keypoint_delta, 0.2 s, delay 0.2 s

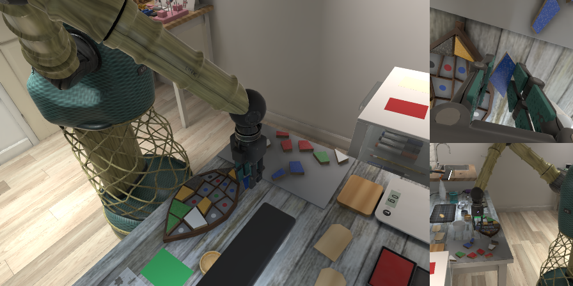R 38 599 540, 0 100 0, 75 0 -66, 30. Camera 668, -6 65 75, 100 10 0

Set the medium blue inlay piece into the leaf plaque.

R452508499494500478503500522
